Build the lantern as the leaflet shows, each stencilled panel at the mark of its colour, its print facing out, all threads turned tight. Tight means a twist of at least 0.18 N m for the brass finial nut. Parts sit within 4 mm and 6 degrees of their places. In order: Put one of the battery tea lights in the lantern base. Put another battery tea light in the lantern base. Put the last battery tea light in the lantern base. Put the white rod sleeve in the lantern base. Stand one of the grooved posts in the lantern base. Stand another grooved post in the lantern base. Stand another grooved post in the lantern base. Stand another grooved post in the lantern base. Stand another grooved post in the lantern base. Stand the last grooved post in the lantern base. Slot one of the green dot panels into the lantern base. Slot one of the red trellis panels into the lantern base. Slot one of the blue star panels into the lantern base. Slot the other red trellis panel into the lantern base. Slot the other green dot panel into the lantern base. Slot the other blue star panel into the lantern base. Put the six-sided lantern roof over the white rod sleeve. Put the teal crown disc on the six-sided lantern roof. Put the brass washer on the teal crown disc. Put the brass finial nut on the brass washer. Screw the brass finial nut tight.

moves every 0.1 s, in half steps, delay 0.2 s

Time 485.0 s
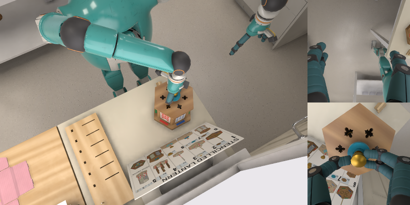C569 R514709336499600500563500578021t500479629i512517630m488516631e445624346 L590697383499600501411500454126t500575645i512426647m488426647e579654455

R500500500500542500500
hold
hold
hold
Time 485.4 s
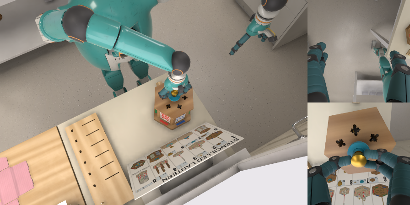C569 R514709336500600500593500537021t500479629i512517630m488516631e447622349 L590697383499600500411500454126t500575645i512426647m488426647e579654455

Rt500502499i500499499m500499499
Rt500501500i500499500m500499500
Rt500498500i500502500m500502500
Rt500497500i500503500m500503500
Rt500496500i500504500m500504500
Rt500496500i500504500m500504500
Rt500499500m500504500
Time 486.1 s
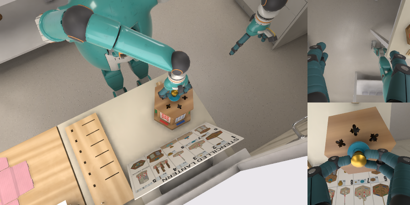C569 R514709336500600500593500537024t500477630i512519630m488518631e446622349 L590697383499600500411500454126t500575645i512426647m488426647e579654455

Ri500502500
hold
Ri500501500
hold
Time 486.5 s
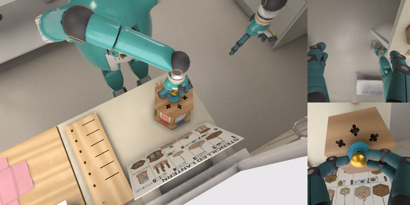C569 R514709336500600500593500537031t500475630i512523631m488523631e446622349 L590697383499600500411500454126t500575645i512426647m488426647e579654455

hold
R500500500500474500500
R500500500501428502500e493508483
R498500501501398502500
R500500500500388500500
R500496500499388498500
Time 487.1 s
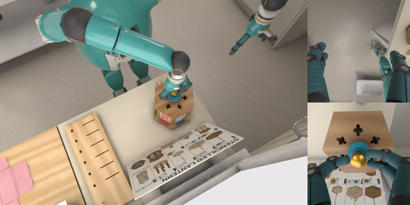C569 R514709336499600500574500568031t500475630i512523631m488523631e445624346 L590697383499600501411500454126t500575645i512426647m488426647e579655455

R497500499500388500500
R500500500500386500500
R502500499498388501500
R500502500498388501500e495522478
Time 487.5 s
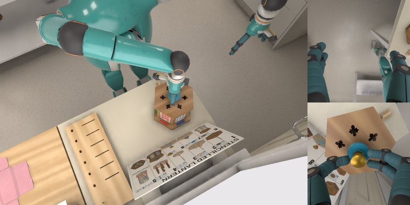C569 R514709336500600500496500600031t500475630i512523631m488523631e442629338 L589697383499600500411500454126t500575645i512426647m488426647e579655455

R500502500501386502500
R500500500501386502500
R500502500500388500500
R500500500500388500500e495518483
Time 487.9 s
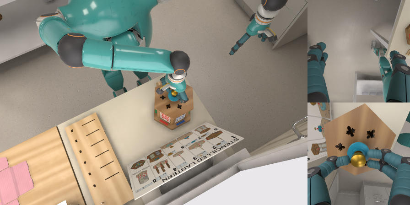C569 R514709336500600500421500562031t500475630i512523631m488523631e441634333 L589697383500600500411500454126t500575645i512426647m488426647e579654455

R498500501500386500500
R498500501500386500500
R500498500500386500500
R500502500500388500500
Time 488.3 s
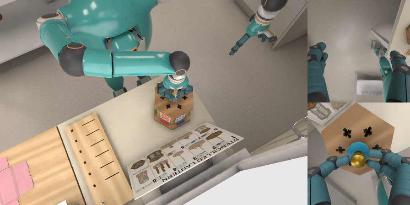C569 R514709336500600500402500480031t500475630i512523631m488523631e440639329 L590697383499600501411500454126t500575645i512426647m488426647e579654455

R502502499500388500500e500518492
R500500500500386500500
R501498502500386500500
R500502500500388500500
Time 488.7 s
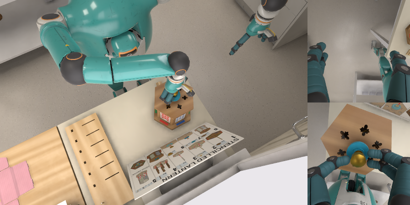C569 R514709336500600500442500418031t500475630i512523631m488523631e440643327 L589697383499600500411500454126t500575645i512426647m488426647e579654455

R500500500498388501500
R500500500498386501500
R500500500501386502500e503514495
R499502498501386502500
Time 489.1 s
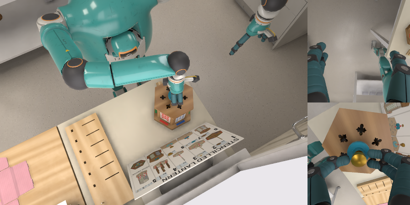C569 R514708336500600499535499406031t500475630i512523631m488523631e440649324 L590697383499600500411500454126t500575645i512426647m488426647e579654455

R500500500500386500500
R500498500500412500500
R500500500500458500500
hold
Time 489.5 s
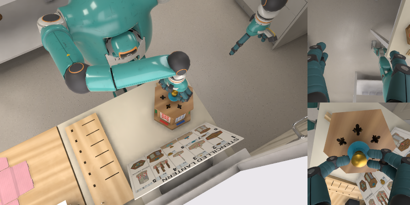C569 R514709336500600500590500456031t500475630i512523631m488523631e440651323 L590697383499600500411500454126t500575645i512426647m488426647e579654455

hold
Rt500505500i500496500m500495500
Rt500506500i500495500
R502500499i500495500m500494500
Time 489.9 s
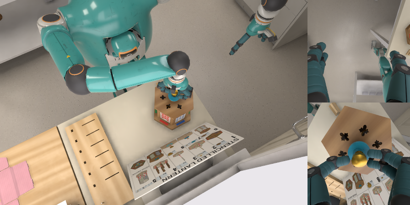C569 R514709336500600500597500474031t500475630i512523631m488523631e440652323 L590697383499600500411500454126t500575645i512426647m488426647e579654455

Rt500501500i500495500m500494500
Rt500498500i500495500m500494500
Rt500499499i500499500m500499499
Rt500503498i500499499m500499498
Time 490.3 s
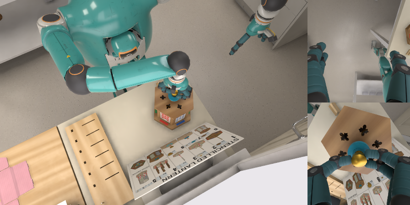C569 R514708336500600500596500473022t500478630i512518631m488517632e440652323 L590697383499600500411500454126t500575645i512426647m488426647e579654455

Rm500499498
Rt500505499i500498499m500497499
Rt500504499i500497499
R500500500500508500500
R500500500500548500500
R500500500500592500500e500482506
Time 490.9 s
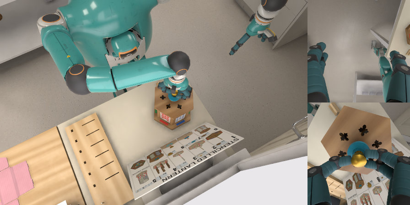C569 R514709336500600500596500473021t500479629i512517631m488517631e440652323 L589697383499600500411500454126t500575645i512426647m488426647e579654455

R500500500500610500500
R500500500500612500500
R500500500500614500500
R502500499499614498500e499478509
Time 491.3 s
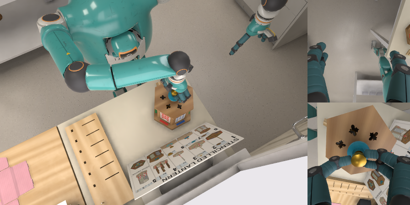C569 R514709336500600500558500419021t500479629i512517631m488517631e440649324 L590697383499600500411500454126t500575645i512426647m488426647e579654455

R502500499499614498500
R500500500500614500500
R502500499500614500500
R502500499500614500500e502476514
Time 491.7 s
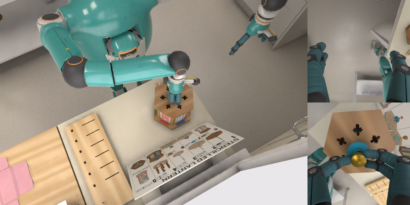C569 R514709336500600499475499403021t500479630i512517631m488516631e440644326 L589697383500600500411500454126t500575645i512426647m488426647e579654455

R500500500499614498500
R500500500500614500500
R499500498502614499500
R500500500500612500500e502474518
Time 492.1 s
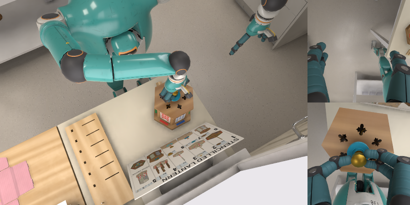C569 R514709336500600499410500456021t500479630i512517631m488517631e441640329 L590697383499600500411500454126t500575645i512426647m488426647e579654455

R500500500500612500500
R500500500500614500500
R499500498500614500500
R500500500500614500500
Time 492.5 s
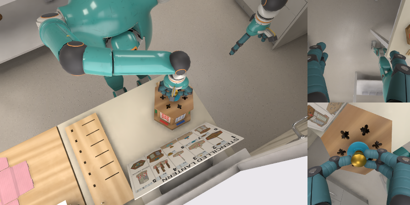C569 R514709336500600500408500539021t500479630i512517631m488516631e441635333 L590697383499600500411500454126t500575645i512426647m488426647e579654455

R500500500500614500500e506472527
R500500500500614500500
R500500500500614500500
R500500500500614500500
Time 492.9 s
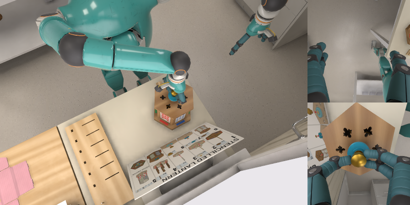C569 R514709336500600500471500596021t500479630i512517631m488516631e443629338 L590697383499600501411500454126t500575645i512426647m488426647e579654455

R498500501500612500500
R498500501499612498500
R500500500500614500500
R500500500500606500500
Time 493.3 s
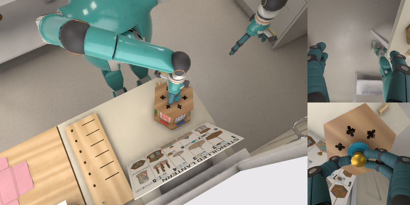C569 R514709336500600500554500584021t500479630i512517631m488517631e445624344 L590697383499600500411500454126t500575645i512426647m488426647e579654455

R501500502500566500500
hold
R500500500500502500500
hold
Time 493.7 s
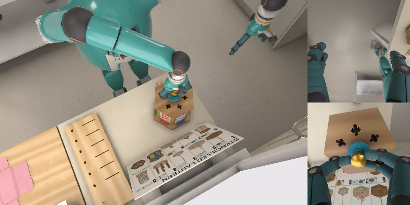C569 R514709336499600500593501537021t500479630i512517631m488516631e447622349 L590697383499600500411500454126t500575645i512426647m488426647e579654455

Rt500502499i500498499
Rt500501500i500499500m500499500
Rt500499500i500501500m500501500
Rt500498500i500502500m500502500
Rt500497500i500504500m500504500
Rt500496500i500505500m500505500
Rm500505500
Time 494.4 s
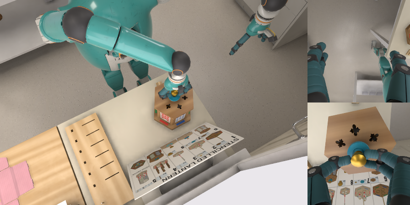C569 R514709336500600500593500537023t500478630i512518631m488517631e447622349 L590697383499600500411500454126t500575645i512426647m488426647e579654455

Rt500499500
hold
Rm500501499
hold
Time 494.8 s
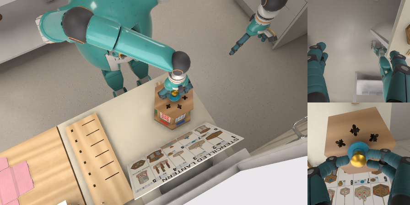C569 R514709336499600500593501537032t500474630i512523631m488523631e447622349 L590697383499600500411500454126t500575645i512426647m488426647e579654455

Rt500501500
R500500500500492500500
R500500500500452500500
R500500500500410500500e490512476
R500500500500390500500
R500500500500386500500
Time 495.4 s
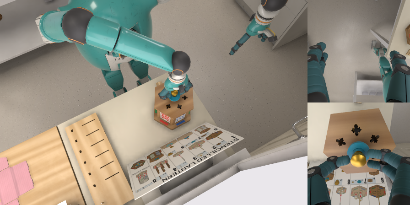C569 R514709336500600500586501551031t500475630i512523631m488524631e446623347 L590697383499600500411500454126t500575645i512426647m488426647e579654455

R498502501500388500500
R500500500500386500500
R500500500500386500500
R500500500500388500500
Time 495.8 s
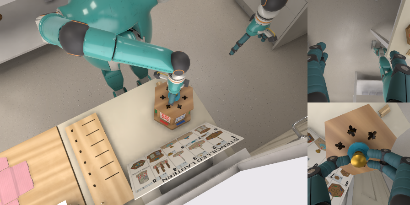C569 R514709336500600500507500600031t500475630i512523631m488524631e443629338 L590697383499600500411500454126t500575645i512426647m488426647e579654455

R500500500500388500500e494518481
R500500500498386501500
R500500500498386501500
R500498500500386500500
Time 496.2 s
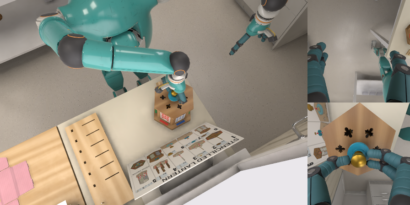C569 R514709336500600500429500570031t500475630i512523631m488524631e441633333 L590697383499600501411500454126t500575645i512426647m488426647e579654455

R500500500501386502500
R500500500500386500500
R500502500500386500500e498520486
R500500500500388500500
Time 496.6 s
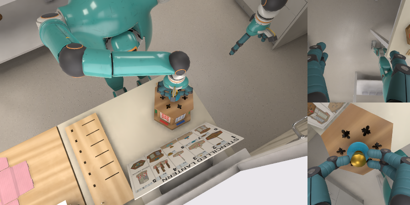C569 R514709336500600500400500490031t500475630i512523631m488524631e440639329 L589697383499600500411500454126t500575645i512426647m488426647e579654455

R500500500500386500500
R500500500500386500500
R498502501500386500500
R500500500500388500500e500514494
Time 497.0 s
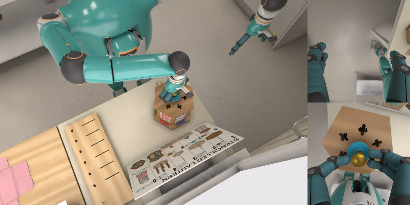C569 R514709336500600500443500418031t500475630i512523631m488524631e440644326 L590697383499600500411500454126t500575645i512426647m488426647e579654455

R500500500498386501500
R501500502498386501500
R500502500500386500500
R500500500500386500500
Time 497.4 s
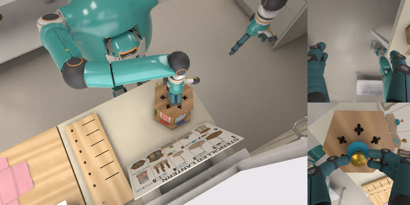C569 R514709336500600499515499401031t500475630i512523631m488524631e440647325 L590697383500600500411500454126t500575645i512426647m488426647e579654455

R500500500501386502500
R500500500501394502500e504510499
R500500500500434500500
hold
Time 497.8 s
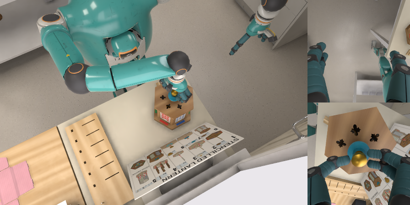C569 R514709336500600500590500456031t500475630i512523631m488524631e440652323 L589697383499600500411500454126t500575645i512426647m488426647e579654455

hold
hold
R501502497t500505500i500495500m500495500
hold
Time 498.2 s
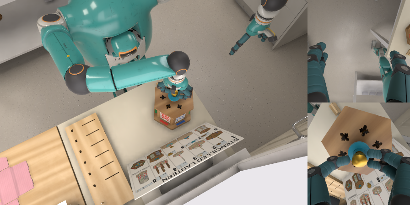C569 R514709336500600500597500474031t500475630i512523631m488524631e440652323 L590697383499600500411500454126t500575645i512426647m488426647e579654455

Ri500495500m500495500
R500500500500508500500t500498499i500494499m500495500
R502500499500548500500i500499499m500495500
R502500499500590500500m500495500
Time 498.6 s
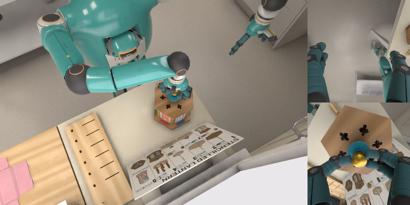C569 R514709336500600500596500472022t500479630i512518631m488518631e440652323 L589697383499600500411500454126t500575645i512426647m488426647e579654455

R500500500500610500500t500501500i500499500m500500499
R498500501500614500500t500505499i500497499m500500499
R498500501500614500500m500499499e498478507
R500500500499614498500i500497499m500498499
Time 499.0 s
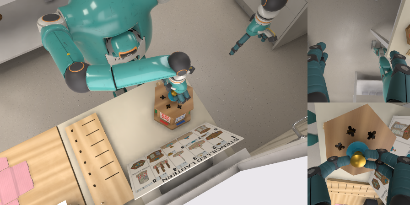C569 R514709335500600500549500413022t500478629i512517630m488516630e440650324 L590697383499600500411500454126t500575645i512426647m488426647e579654455

R500500500499612498500t500504499i500496499m500497499
R500498500500614500500
R502500499500614500500e502478514
R502500499500614500500
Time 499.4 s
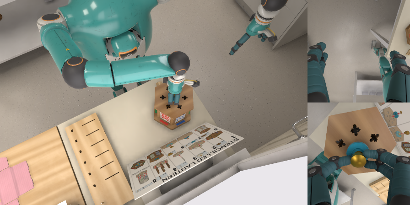C569 R514709336500600499477499403020t500479630i512516631m488516630e440646325 L590697383499600500411500454126t500575645i512426647m488426647e579654455

R500500500500614500500
R500500500500614500500
R500500500499614498500e500474515
R499500498499614498500
